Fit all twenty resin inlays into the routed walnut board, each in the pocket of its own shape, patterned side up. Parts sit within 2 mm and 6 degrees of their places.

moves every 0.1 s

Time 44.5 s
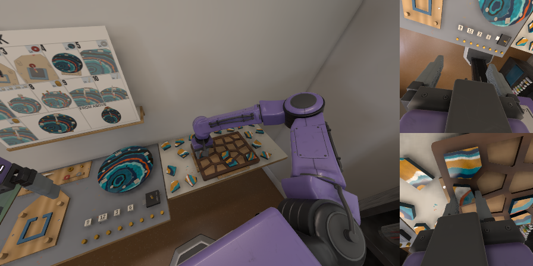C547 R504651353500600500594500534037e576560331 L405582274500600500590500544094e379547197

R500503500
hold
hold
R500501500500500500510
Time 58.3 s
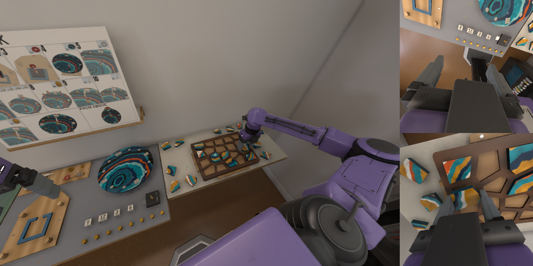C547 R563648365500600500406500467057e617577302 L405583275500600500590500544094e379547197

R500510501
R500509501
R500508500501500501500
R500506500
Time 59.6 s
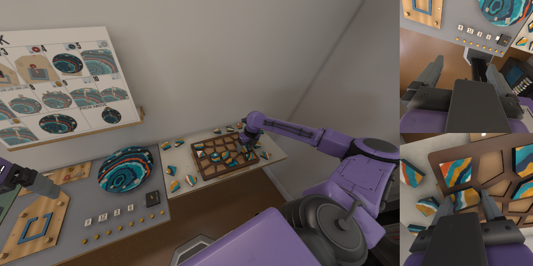C547 R563652365500600500406500467061e616577303 L405583275500600500590500544094e379547197

R500500500500500500503
hold
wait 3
R500496500
R500491500
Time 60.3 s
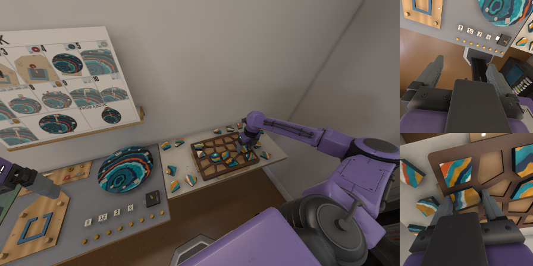C547 R563652365500600500406500467064e616577303 L405583274500600500590500544094e379547197

R501485500
R503482500500503500500
R510484498500510500500
R519488497500520500491
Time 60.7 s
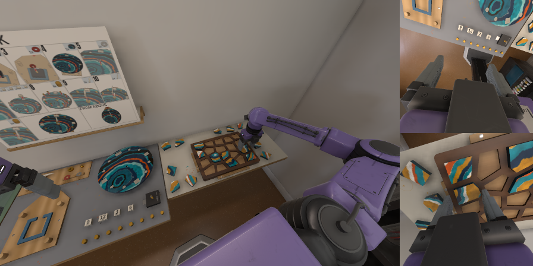C547 R565646364500600501404500473064e618577301 L405583275500600500590500544094e379547197

R532493495500533500500
R542497493499544500500
R550500491499551500500
R552500491499553500500
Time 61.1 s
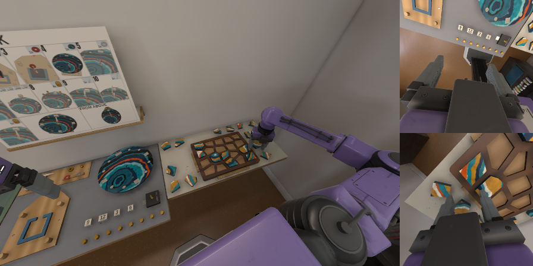C547 R579645362500600500403500524055e622578292 L405583274500600500590500544094e379547197

R549500492500550500500
R542500493500544500500
R530500495500531499500
R518500497500519499500
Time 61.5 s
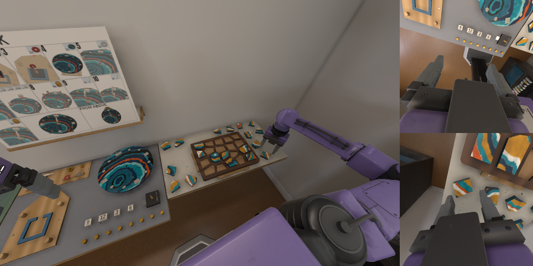C547 R592645360499600500424499564055e625580283 L405583275500600500590500544094e379547197

hold
R503500499500503500500
hold
hold
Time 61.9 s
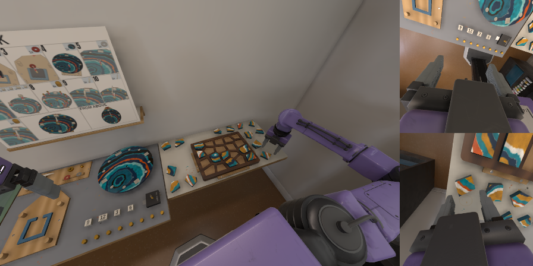C547 R594645360500600500429499570055e625580282 L405583275500600500590500544094e379547197

R500500500
R500502500
R500509500
R500517500
R500524500499500500500
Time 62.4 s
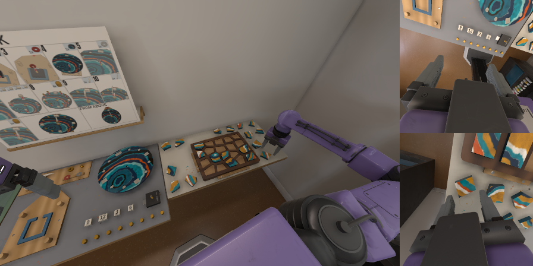C547 R594647360500600500429500570055e625580282 L405583275500600500590500544094e379547197

R500526500
R499522500
R500516500
R500509500
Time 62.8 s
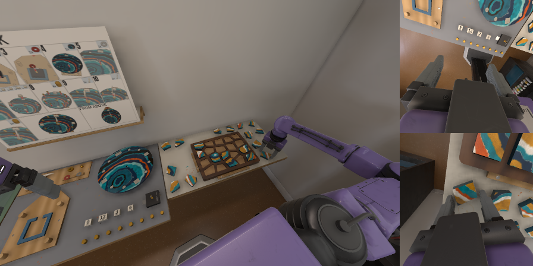C547 R594655360500600499429500570055e625580284 L405583274500600500590500544094e379547197

R500504500500500500480
hold
hold
hold
R500499500
